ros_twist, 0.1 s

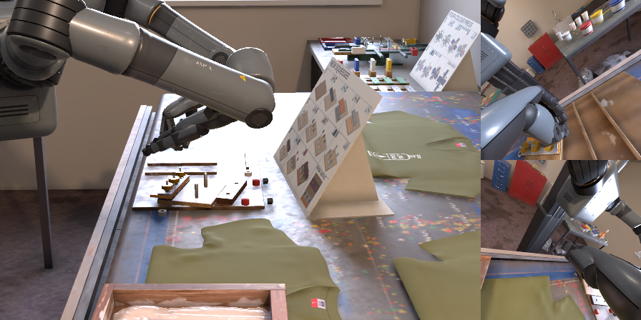R 321 -350 191, -2 4 -100, -51 86 5, 28, tips 58 103 74, 33 143 96, 6 153 101, -22 145 97. L 447 132 95, 0 1 -100, 97 -23 -1, 6, tips 17 -36 123, 24 -58 124, 6 -59 124, -14 -43 56. Base. Camera -84 -1615 657, 35 88 -32, 93 -37 0

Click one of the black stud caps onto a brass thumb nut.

right_twist: {linear: {x: 0.000, y: 0.000, z: 0.000}, angular: {x: 0.00, y: 0.00, z: 0.00}}
right_gripper: {position: 0.029}
right_thumb: {thumb_x: 0.000, thumb_y: 0.000, thumb_z: 0.000}
right_index: {index_x: 0.000, index_y: 0.000, index_z: 0.000}
right_middle: {middle_x: 0.000, middle_y: 0.000, middle_z: 0.000}
right_ring: {ring_x: 0.000, ring_y: 0.000, ring_z: 0.000}
left_twist: {linear: {x: -0.100, y: -0.198, z: 0.012}, angular: {x: -0.06, y: 0.05, z: -0.05}}
left_gripper: {position: 0.000}
left_thumb: {thumb_x: 0.000, thumb_y: 0.000, thumb_z: 0.000}
left_index: {index_x: 0.000, index_y: 0.000, index_z: 0.000}
left_middle: {middle_x: 0.000, middle_y: 0.000, middle_z: 0.000}
left_ring: {ring_x: 0.000, ring_y: 0.000, ring_z: 0.000}
cmd_vel: {linear: {x: 0.000, y: 0.000}, angular: {z: 0.00}}
